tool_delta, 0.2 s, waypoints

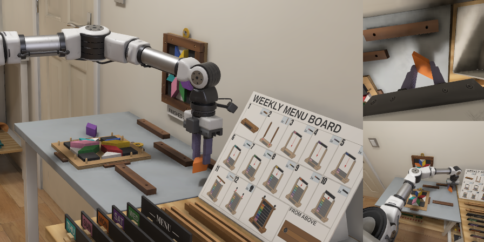R 75 530 1530, 1 100 1, 59 0 -81, 33. Base. Camera 598, 1 27 96, 100 -4 0

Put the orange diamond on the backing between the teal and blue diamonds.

R492444480500499489493 B500500500
